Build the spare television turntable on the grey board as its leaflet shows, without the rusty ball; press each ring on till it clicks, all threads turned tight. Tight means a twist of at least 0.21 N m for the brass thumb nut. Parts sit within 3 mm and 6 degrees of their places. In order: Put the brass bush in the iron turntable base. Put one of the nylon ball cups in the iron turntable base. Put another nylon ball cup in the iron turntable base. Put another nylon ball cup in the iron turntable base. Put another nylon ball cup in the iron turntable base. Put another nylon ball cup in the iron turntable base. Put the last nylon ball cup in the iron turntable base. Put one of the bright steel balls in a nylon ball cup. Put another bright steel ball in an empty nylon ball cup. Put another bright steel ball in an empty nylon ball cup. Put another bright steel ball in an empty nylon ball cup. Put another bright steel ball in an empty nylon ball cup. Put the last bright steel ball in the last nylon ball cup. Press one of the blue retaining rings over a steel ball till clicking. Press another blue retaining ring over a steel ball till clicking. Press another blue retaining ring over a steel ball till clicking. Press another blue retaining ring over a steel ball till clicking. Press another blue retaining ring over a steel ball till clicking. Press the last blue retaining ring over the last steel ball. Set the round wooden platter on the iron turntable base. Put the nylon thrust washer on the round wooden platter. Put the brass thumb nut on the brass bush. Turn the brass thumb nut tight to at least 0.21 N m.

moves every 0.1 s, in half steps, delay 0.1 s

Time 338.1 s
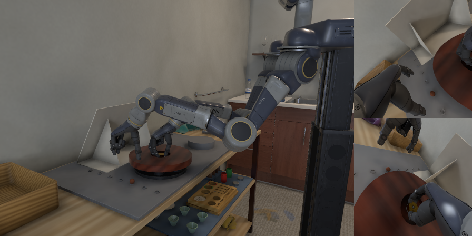C512 R483594513500600499400500501020t508528624i524558625m507568625r490542556l478542551e579560545 L454580474500600500585500447093t515507624i524399626m506399625r490460566l478461560e546551439

R502504514502548499500
R502504514501544497500t519529489i498493497m498482493
R504504518501536497500t504515495i499497499m498489497
R506504519501524497500t489490503i501502501m499499500
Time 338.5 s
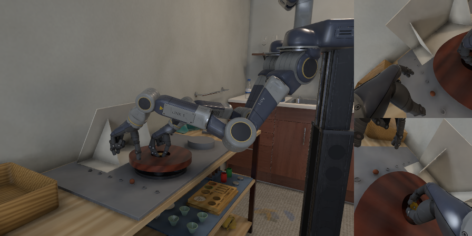C512 R482594512500600499404500529002t525544620i523554623m508567625r490542556l478542551e577558541 L454580473500600500585500447093t515507624i524399626m506399625r490460566l478461560e546551439

R512504517501514497500t486482505i501504501m500504501
R512506517t486481504i501505500m501505500
Rt486481504i500505500m501505500
Rt486481503i500509501m500506500r500499501l500499501
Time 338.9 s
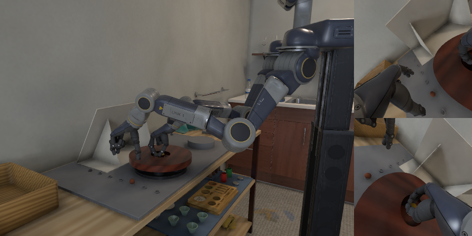C512 R481593513499600499407500536011t525539621i524559624m508570626r490542556l478542551e576557541 L454580474500600500585500447093t515507624i524399626m506399625r490460566l478461560e546551439

Rt489490500i500511501m499503500r500497503
Rt499496500i499510500r500498506l501498505
Rt503501500i499506500m498503500l501499503
Ri499500500r500500503l501498503
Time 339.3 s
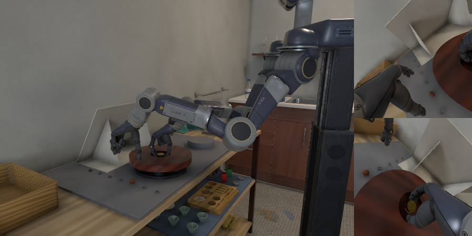C512 R483594515500600499407500537038t510519624i525572625m508572625r490540559l478540553e577557541 L455580474500600500585500447093t515507624i524399626m506399625r490460566l478461560e546551439

Rt503502500m498504500r500500502l501498503
Rr500500502
Rm498505501r500500502l500500502
Rr500500502
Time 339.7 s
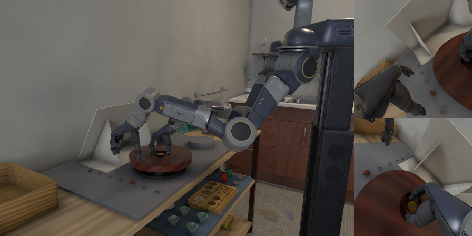C512 R483594514500600500407500537036t514521624i524572625m506572624r490540563l479538557e577557541 L454580474500600500585500447093t515507624i524399626m506399625r490460566l478461560e546551439

Rm499505501l500501501
R502502506500498500500m499505501r500500502
R502502508500492500500t500499500i500501500m500507501l500501501e504502499
R502496508500482500500m500508501
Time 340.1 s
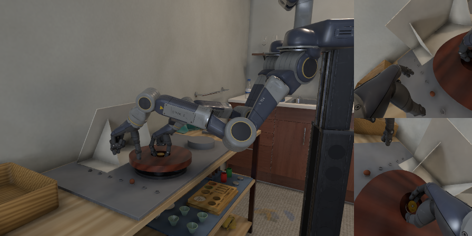C512 R483594514500600500406500535036t515522624i524572625m505572625r490540566l479539559e577558541 L454580474500600500585500447093t515507624i524399626m506399625r490460566l478461560e546551439

R500490506500470500500
R501494504499442498500m500505501
R502496499499414498500
R503498501498404501500m501502501
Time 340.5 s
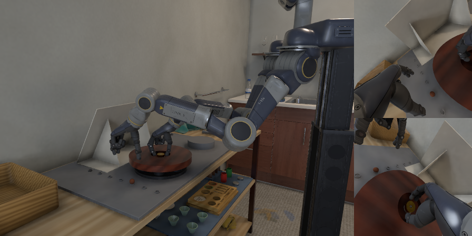C512 R483593515501600500400501501040t515521624i524573625m505578625r490540566l479539559e579561546 L454580474500600500585500447093t515507624i524399626m506399625r490460566l478461560e546551439

R501498502498402501500t500504500i500496500m501498500
R501500502498400501500t500511500i500488500m501488500
R502500499498404501500t500511500i500488500m500487499
R503504501498428501500t500503500i500494499m500487499
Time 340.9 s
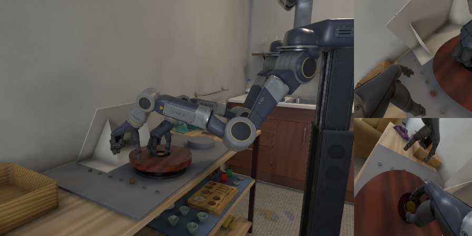C512 R482593515501600501420501440032t515525624i524568626m506575626r490540566l479539559e574559551 L454580474500600500585500447093t515507624i524399626m506399625r490460566l478461560e546551439

R503508501498454501500t501507498i499496498m500499499r500500499
R504508501500476500500t502521493i498489496m500496497r500500497l500500498
Rt503534487i497483494m499491495
R504504501499512498500t503535485i497480493m499488494r500500497l501500497
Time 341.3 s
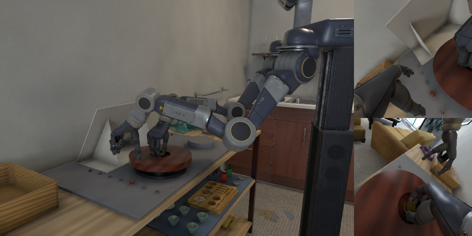C512 R482594515500600501449500414024t516527624i524566625m506565624r490540565l479539559e568554554 L454580474500600500585500447093t515507624i524399626m506399625r490460566l478461560e546551439

R504504501499528498500t503535485i498479493m500488495r500500497
R504504501500536500500i498478493r500500497l501501498
R504504499500542500500r500500497l500500498
R504504499500544500500r500500497l500500498
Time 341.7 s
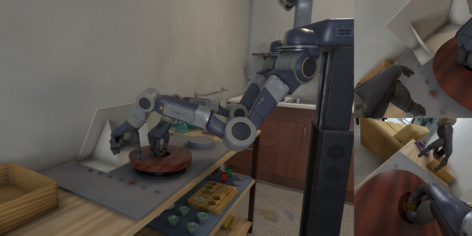C512 R482594515500600500435500424022t513528624i525565625m506565624r491540561l479540556e571557553 L454580474500600500585500447093t515507624i524399626m506399625r490460566l478461560e546551439

R503504501502544499500
R503504501502546499500t512534485i496482493m499487495r500501498l500501498
R501504502500546500500
R501502504500546500500t517534485r499501498l500501498
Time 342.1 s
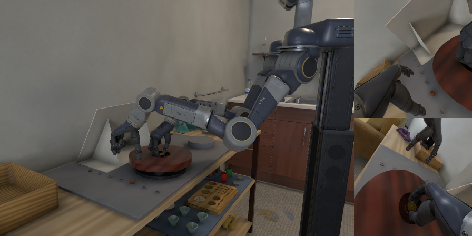C512 R483594515500600500412500452019t506529623i525562625m507565624r491540558l479540553e577561551 L455580474500600500585500447093t515507624i524399626m506399625r490460566l478461560e546551439

R501502504500546500500
R501502504502546499500t521533486i495483493m499485494r499501499l500501499
R501502504502546499500
R503502503500548500500t524532486r500502499
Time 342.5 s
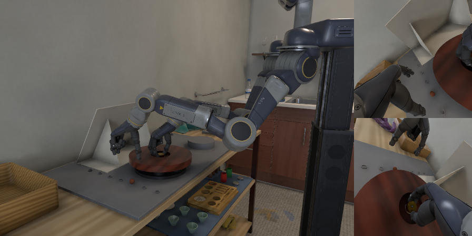C512 R482594515500600500403500478018t503531622i525562625m507566624r490541557l478541551e579561549 L454580474500600500585500447093t515507624i524399626m506399625r490460566l478461560e546551439

R505500503500548500500t526532486m498487494
R506500494499544498500t524530487i497479492m499492497
R504500488500544500500t511526490i498482494
R504500486500542500500
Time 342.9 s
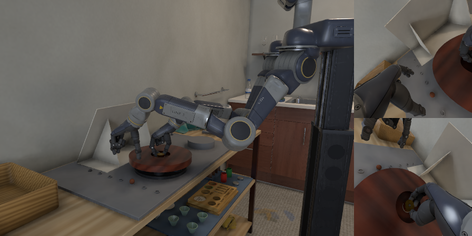C512 R482595517501600500401501511012t507534622i525565625m505556621r490543556l478542551e579560545 L454580475500600500585500447093t515507624i524399626m506399625r490460566l478461560e546551439

R504500486500536500500t511522492i495483494m500499499
R503500489500522500500t512513496i496488496m500502500r500499502l500499501
R503500489500510500500t510497502i498499499m501509503r500498506l501497503
Rt510485504i500506500m501514504l501498507
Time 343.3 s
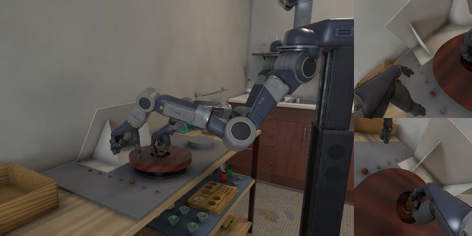C512 R482595517500600500407500536008t503538620i525564625m506557621r490542556l478541551e577558542 L454580474500600500585500447093t515507624i524399626m506399625r490460566l478461560e546551439

Rt511483504i500507500
R503498489t514484503i499507500m500511503r500500502l500500504
Rt509492501i498505500m500508502r500500502
Rt502499500i499501500m500507501r500500502l500500502
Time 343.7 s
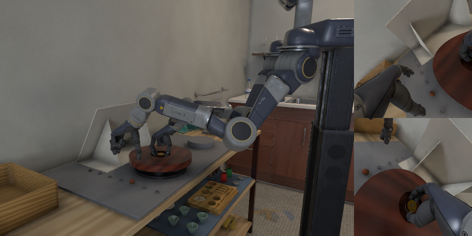C512 R483595514500600500407500537036t515520624i524573625m506570625r490541563l479539558e577557541 L455580474500600500585500447093t515507624i524399626m506399625r490460566l478461560e546551439

Rt499502500i500499500m500506501r500500502
Rt498503500r500500502
Ri500499500m500507502
Rt499501500
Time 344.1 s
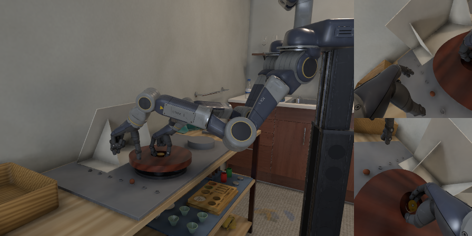C512 R483595514500600500407500537036t516521624i524573625m506570625r490540565l478539560e577557541 L454580474500600500585500447093t515507624i524399626m506399625r490460566l478461560e546551439

hold
hold
R497496505500496500500m501507501
R497494505500492500500t500498500i500501500m501509501
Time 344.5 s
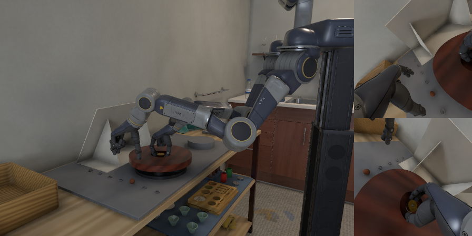C512 R483595514500600500407500537035t515522624i524572625m506571625r490540566l479539560e577557541 L454580474500600500585500447093t515507624i524399626m506399625r490460566l478461560e546551439

R497488505498482501500
R499486504498466501500m500509501
R501492504500440500500e509516520
R501496502500414500500m500502500
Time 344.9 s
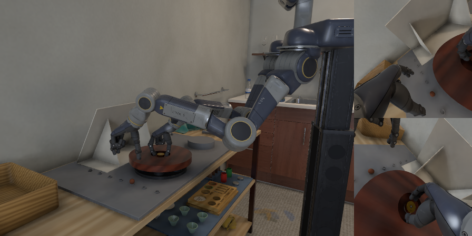C512 R482593515501600500403501523040t515520624i524573625m507577626r490540566l479539560e578559543 L454580474500600500585500447093t515507624i524399626m506399625r490460566l478461560e546551439

R503498501498404501500m499500500
R503498501498402501500t500505500i500496500m500497500
R503498501498400501500t500512500i500488500m500487499
R501498502498404501500i500488500m500487499
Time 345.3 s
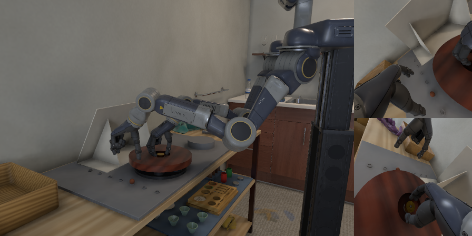C512 R482593515501600501415501448035t515523624i524571625m506576626r490540566l479539560e574559551 L454580474500600500585500447093t515507624i524399626m506399625r490460566l478461560e546551439

R501502502498428501500t500500499i500495500m500487500
R503508501498454501500t500507498i499496498m500499499l500500499
R504508501500476500500t501522493i498490496m500496497r500500498l500500497
Rt503535487i498484494m499491494r500500497l501500497
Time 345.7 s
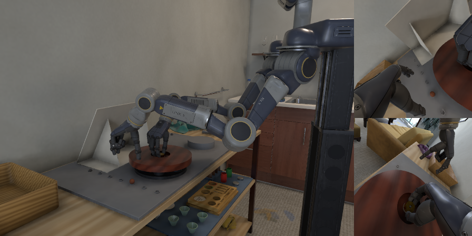C512 R482594515500600500448500415025t516526624i524566625m506564625r490540565l478539559e567554554 L454580474500600500585500447093t515507624i524399626m506399625r490460566l478461560e546551439

R506502500499512498500t503536485i498481494m499489495r500500497
R504502501497528499500t503535485i497479493m500488495r500500497l501501497
R504502499500536500500r500500497
R504502499500542500500r500500497l500500498
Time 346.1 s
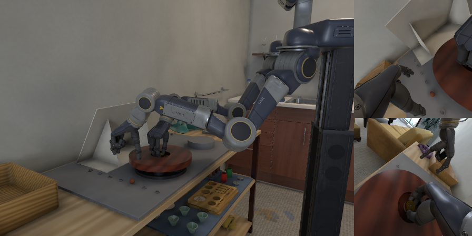C512 R482594515500600500438500421021t514529624i524566625m506564624r490540561l479540556e571557553 L454580474500600500585500447093t515507624i524399626m506399625r490460566l478461560e546551439

R504504499500544500500t507534486r500500497l500500498
R502504499500544500500
R501502502501544497500t512534485i497482493r500501498l500501498
R501502502501546497500
